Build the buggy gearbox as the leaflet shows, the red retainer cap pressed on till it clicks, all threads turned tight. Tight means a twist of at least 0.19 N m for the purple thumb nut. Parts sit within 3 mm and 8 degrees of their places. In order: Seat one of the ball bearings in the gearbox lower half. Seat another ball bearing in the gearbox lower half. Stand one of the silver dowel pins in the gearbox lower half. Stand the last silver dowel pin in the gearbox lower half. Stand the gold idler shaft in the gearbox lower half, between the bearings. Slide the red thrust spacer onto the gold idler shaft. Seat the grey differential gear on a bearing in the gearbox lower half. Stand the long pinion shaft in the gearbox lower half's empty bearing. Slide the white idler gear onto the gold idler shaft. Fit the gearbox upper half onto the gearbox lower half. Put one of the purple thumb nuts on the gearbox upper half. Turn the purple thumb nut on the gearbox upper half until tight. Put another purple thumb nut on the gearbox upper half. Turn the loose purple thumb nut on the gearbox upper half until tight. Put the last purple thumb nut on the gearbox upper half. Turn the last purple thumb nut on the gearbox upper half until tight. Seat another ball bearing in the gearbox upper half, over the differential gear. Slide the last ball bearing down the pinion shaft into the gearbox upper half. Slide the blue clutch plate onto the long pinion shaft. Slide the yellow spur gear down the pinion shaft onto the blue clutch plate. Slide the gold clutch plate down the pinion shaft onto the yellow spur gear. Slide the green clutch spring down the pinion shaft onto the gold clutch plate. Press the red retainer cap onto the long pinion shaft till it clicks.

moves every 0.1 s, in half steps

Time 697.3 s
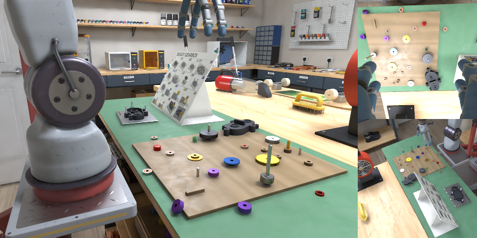C516 R518488424501600500459500591126t518426647i518574647m482574647r482426647e442411369

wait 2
R500502500
Re501486503
Re503476504
Re504470506
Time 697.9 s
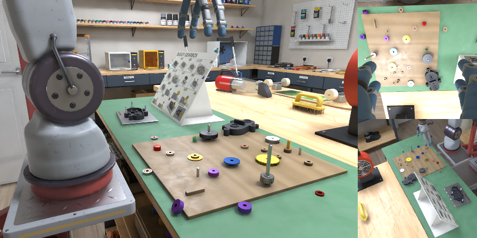C516 R517488424501600500459500591126t518426647i518574647m482574647r482426647e442409370

Re505470507
Re505466507
Re505462509
Re508458511
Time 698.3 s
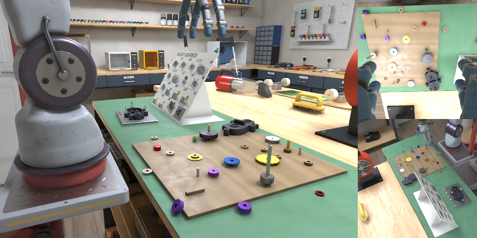C516 R518489424500600500459500591126t518426647i518574647m482574647r482426647e443402371

Re508456511
Re510456512
Re510458512
Re510460512
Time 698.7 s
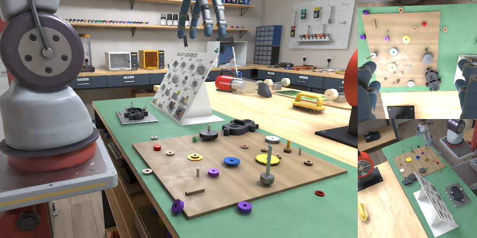C516 R518489424500600500459500591126t518426647i518574647m482574647r482426647e445393374

Re510460512
Re510460512
Re510464512
R500500500e508470511
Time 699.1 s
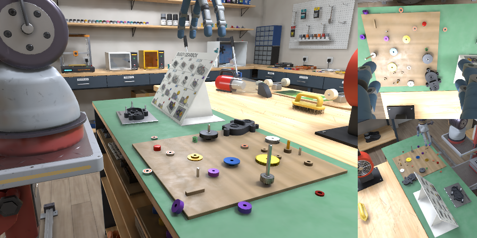C516 R518489424500600500459500591126t518426647i518574647m482574647r482426647e447385377

R500498500e507476508
R498498499e504480506
Re503486504
hold
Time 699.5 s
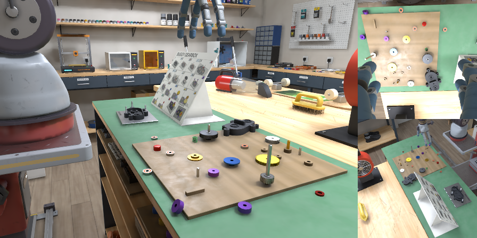C516 R518489424500600500459500591126t518426647i518574647m482574647r482426647e449380378

hold
hold
hold
hold
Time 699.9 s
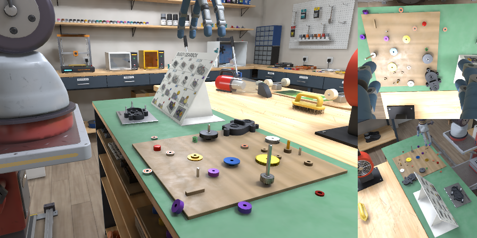C516 R518489424500600500459500591126t518426647i518574647m482574647r482426647e449380378

R490506506500510500500t500501500i500499500m500499500r500501500
R480516515501526498500t500505500i500495500m500495500r500505500
R464536523500548496500t500508500i500492500m500492500r500508500
R456554527500568496500t500510500i500490500m500490500r500510500
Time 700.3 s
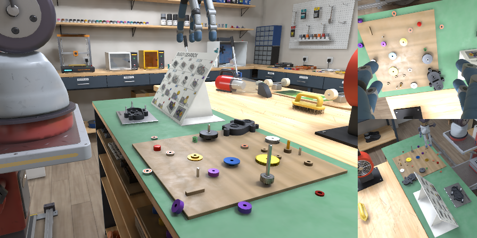C516 R514492427502600500477501597121t518431647i518568647m482568647r482432647e448380379

R451562527500584496500t500510500i500490500m500490500r500510500
R450560525501592494500t500508500i500490500m500490500r500510500
R451556523499594493500t500506500i500490500m500490500r500510500
R452556521498594495500t500505500i500489500m500489500r500511500
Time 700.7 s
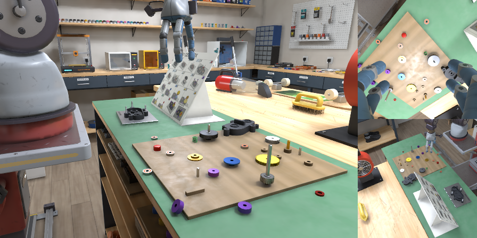C516 R504505432506600497539500592097t518442647i518556647m482556647r482444647e449381384

R454556522495596496500t500506500i500489500m500489500r500511500
R455556520495598496500t500507500i500489500m500489500r500511500
R455560520495600496500t500508500i500489500m500489500r500511500
R455560520495600497500t500508500i500489500m500489500r500511500
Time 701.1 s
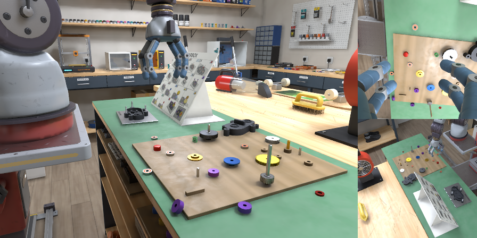C516 R494517437505599490589500545076t518451647i518543647m482543647r482457647e453384394

R458564522494600499500t500508500i500489500m500489500r500511500
R463568522494600499500t500508500i500488500m500488500r500512500
R464574523494600499500t500508500i500488500m500488500r500512500
R469580523493600501500t500509500i500488500m500488500r500512500
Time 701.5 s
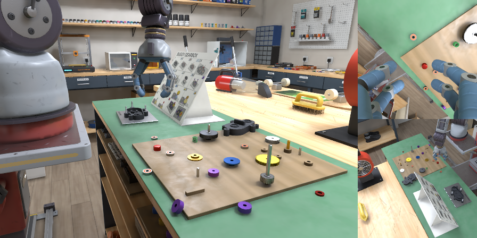C516 R486532441496599485597500475052t518461647i518529647m482529647r482471647e460390408

R473584518494594504500t500510500i500488500m500488500r500512500
R480586515496584505500t500511500i500494500m500494500r500506500
R488576512496566503500t500511499i500494499m500494499r500506499
R494562508499546502500t500511499
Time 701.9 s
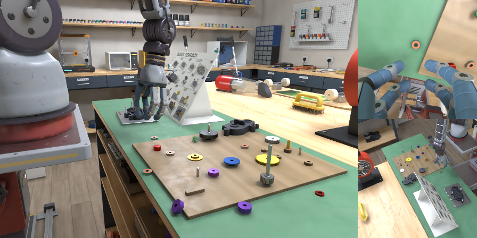C516 R481549445484598486565500424029t518474647i518519647m482519647r482481647e469401422

R496536503500526500500t500503499
Rt500508497i500486495m500486495r500514495
R500500500t500501500i500499500m500499500r500501500
Rt500502501
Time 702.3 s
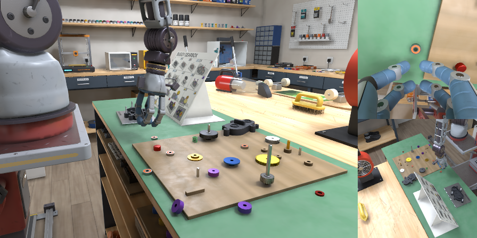C516 R480554445483598488556500417012t518482645i518510644m482510644r482490644e472404425

Rt500501502
R501510503t500503501
R503520504t500508497i500488495m500488495r500512495
R505532504t500501500i500501500m500501500r500499500
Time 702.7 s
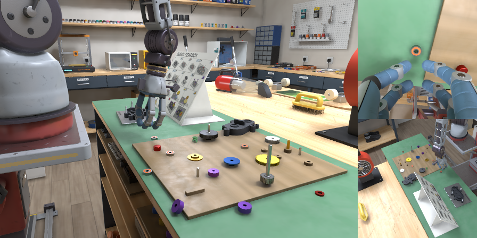C516 R481556446483598488556500417012t518485646i518513645m482513645r482487645e473406427

R505538504
R504536506
R504526506
R503514504i500501501m500501501r500499501
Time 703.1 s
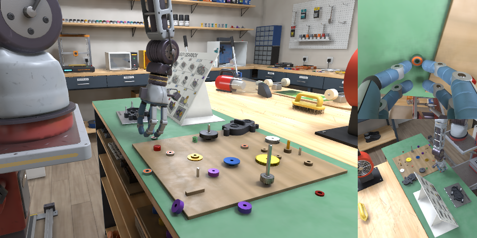C516 R481563447483598488556500417015t518484647i518516646m482516646r482484646e476412431

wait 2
R500500500
Rt500501500i500499500m500499500r500501500
Rt500504500i500495500m500495500r500505500
Rt500505500i500495500m500495500r500505500
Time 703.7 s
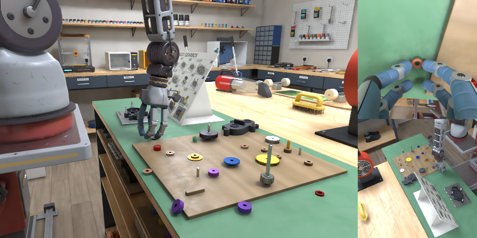C516 R482564447483598488556500417014t518485647i518515647m482515647r482485647e477412432

Rt500505500i500494500m500494500r500506500
Rt500505500i500494500m500494500r500506500
Rt500505500i500494500m500494500r500506500
Rt500501500i500499500m500494500r500506500
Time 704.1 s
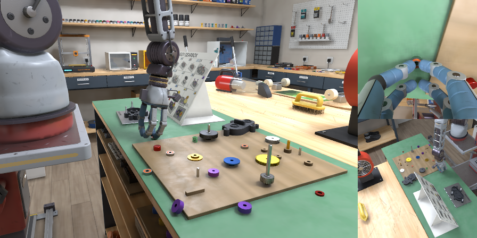C516 R482564447483598488556500417004t518490647i518510647m482509647r482491647e476412432

Rt500504498i500494497m500496498r500504498
Rt500508496i500488494m500491495r500509495
Rt500511495i500483492m500486492r500514492
Rm500487493r500513493
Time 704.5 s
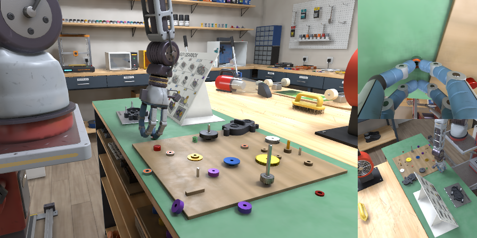C516 R482564447483598488556500417004t519490647i518510647m482506646r482494646e476412432

Rt500511495
R500500500
R500498500
hold
R500492500
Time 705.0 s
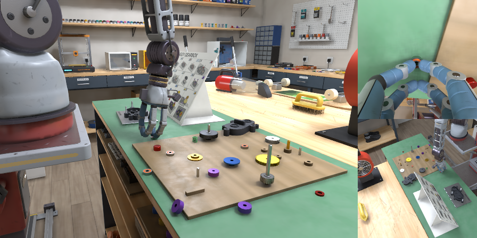C516 R482563447483598488556500417004t519490647i518510647m482505646r482494646e476412432

R500486500
R500480500
R500478500
R500484500
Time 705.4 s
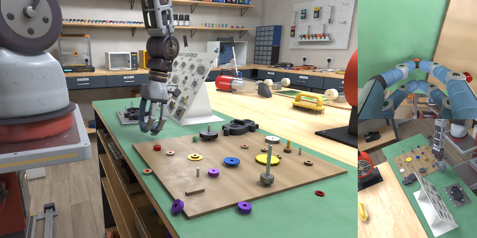C516 R482559447483598488556500417004t519490647i518510647m482505646r482494646e475409429

hold
R500500500
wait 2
B500506500
B500515500
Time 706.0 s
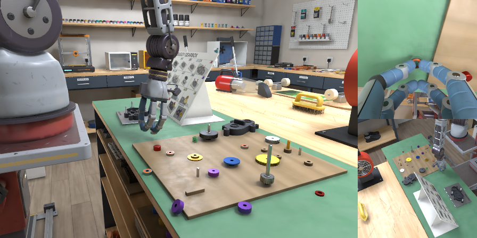C516 R481559448483598488556500417004t519490647i518510647m482505646r482494646e474408429

B500521500
B500515500
hold
hold
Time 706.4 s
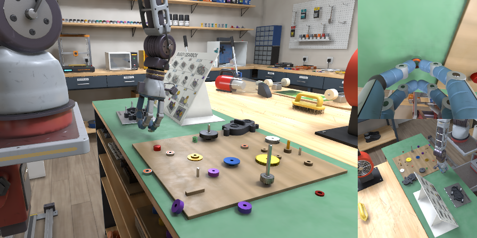C516 R479559453483598488556500417004t519490647i518510647m482505646r482494646e472408435

hold
hold
hold
R496480509
R490462524500498500500
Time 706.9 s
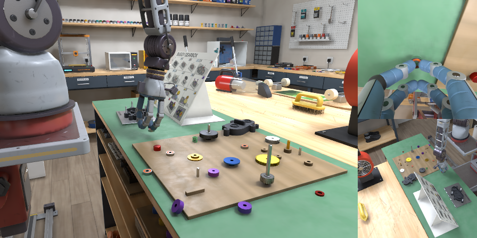C516 R479558453483598488556500417004t519490647i518510647m482505646r482494646e471408434

R477456556500496500500
R464464587500494500500
R455474611500492500500
R451484623500490500500
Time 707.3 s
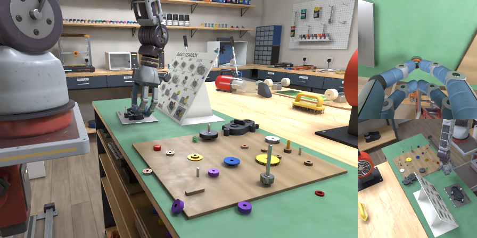C516 R473550467484598488559500419004t519490647i518510647m482505646r482494646e462406437

R449494629501490503500
R446500629501490503500
R446504629502490501500
R447506628502490501500
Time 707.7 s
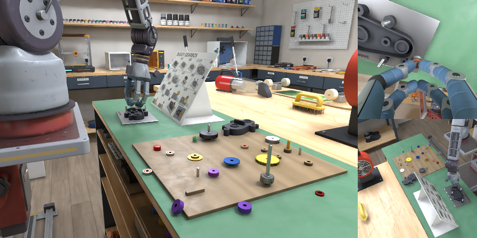C516 R461549497484598486565500424004t519490647i518510647m482505646r482494646e453414449

R452512617502492501500
R459522602502494501500
R472532567
R487538531
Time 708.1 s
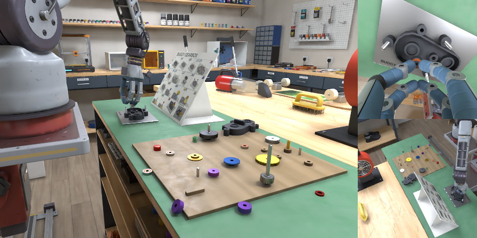C516 R453553518485598485569500428004t519490647i518510647m482505646r482494646e448426460

R497526507500500500500
hold
hold
R502500501502500501500
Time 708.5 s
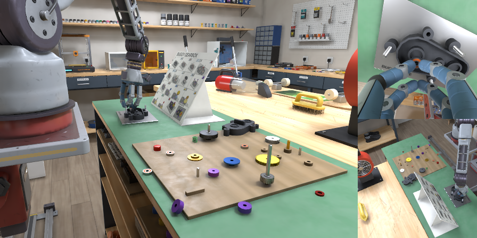C516 R452556519485598485569500428004t519490647i518510647m482505646r482494646e448429462

hold
R504502502
R508504506
R511504510
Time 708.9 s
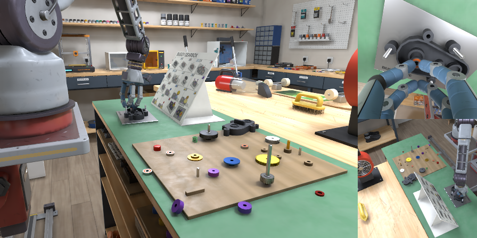C516 R453557519485598486569500428004t519490647i518510647m482505646r482494646e449429462

hold
hold
hold
R498504499
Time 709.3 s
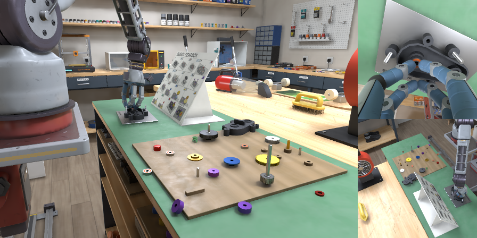C516 R454557520485598486569500428004t519490647i518510647m482505646r482494646e449430463

R498508499
hold
hold
hold
R500502500
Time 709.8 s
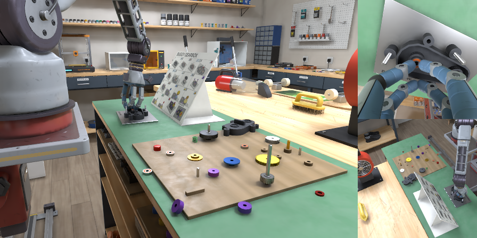C516 R454558520485598486569500428004t519490647i518510647m482505646r482494646e449431463

R500506500
hold
hold
hold
Rt500510495i500485493m500490495r500510495
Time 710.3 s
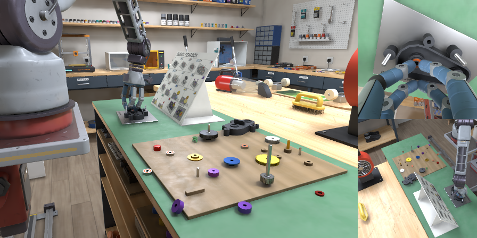C516 R454559520485598486569500428004t519490647i518510647m482505646r482494646e449431463

Rt500503497i500493496m500498498r500502498
Rt500496499i500502498m500507500r500493500
Rt500494500i500506499m500510501r500490501
Rt500494500i500507500
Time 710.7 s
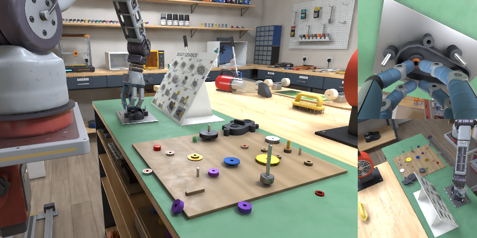C516 R454559520485598486569500428008t519487646i518511646m482511646r482489646e449431463

Rt500497501i500505501
hold
hold
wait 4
R500488500
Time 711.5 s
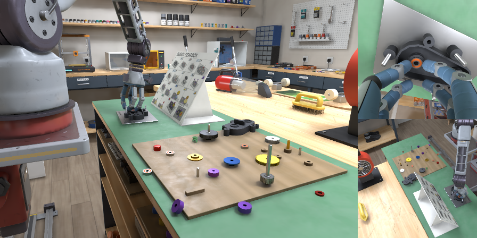C516 R454559520485598486569500428016t519484647i518516647m482516647r482484647e449431463

R500466500
R509446478500496500500
R524442441500490500500
R540450404500486500500
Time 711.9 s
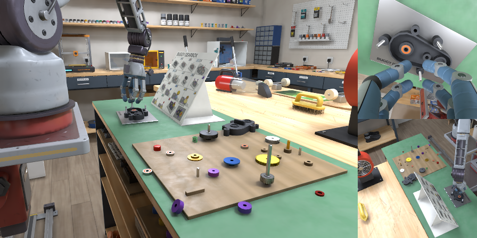C516 R457548512485598486572501431016t519484647i518516647m482516647r482484647e450423457

R548466379498482499500
R553482368498478499500
R555490364500474500500
R555496364500472500500
